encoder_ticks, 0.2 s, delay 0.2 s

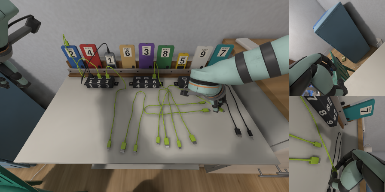R joints 136 56 -133 115 -127 104 -103, 490 -290 48, -38 -36 -85, 71 -71 -2, 2, tips 15 28 90, 15 48 92, 5 38 53. L joints 156 84 -122 122 -133 140 -90, 445 325 213, 0 -1 -100, 0 -100 1, 15, tips 14 -20 90, 14 -59 92, 5 -37 62. Torso joints 118. Base. Head 0 33. Camera 240 0 433, 63 0 -77, 0 -100 0
3594,2682,539,3356,607,3233,874,2,15,28,90,15,48,92,5,38,53,3822,3001,657,3438,532,3639,1019,15,14,-20,90,14,-59,92,5,-37,62,118,0,0,2048,2047,2423

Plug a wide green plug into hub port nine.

3532,2686,499,3274,496,3109,783,0,16,39,84,17,37,86,5,38,53,3826,3001,656,3439,531,3641,1017,15,15,-21,90,15,-59,91,5,-37,62,118,0,0,2048,2047,2423
